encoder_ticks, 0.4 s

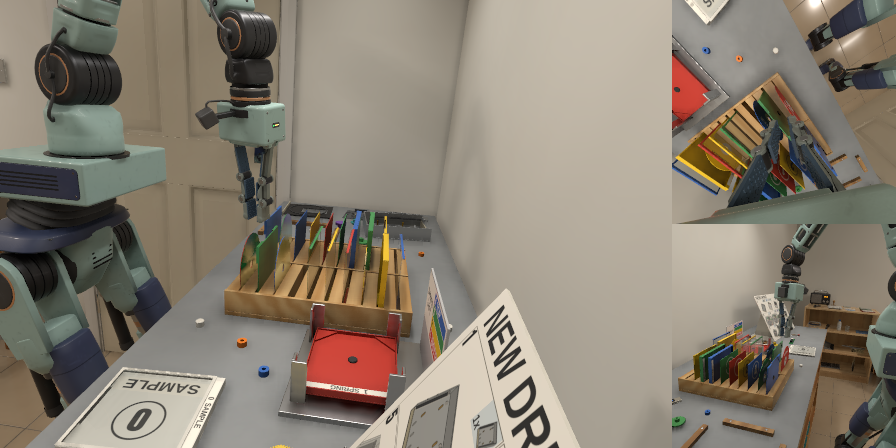R joints 11 18 -5 125 13 39 -97, 404 -71 983, 2 12 -99, -94 33 2, 17. Torso joints 411. Base. Camera 628 -742 1178, -11 95 -29, 99 14 7
2177,2252,1991,3467,2201,2492,939,17,411,0,0,2048

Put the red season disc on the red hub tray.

2117,2242,2009,3500,2068,2452,890,17,411,0,0,2048
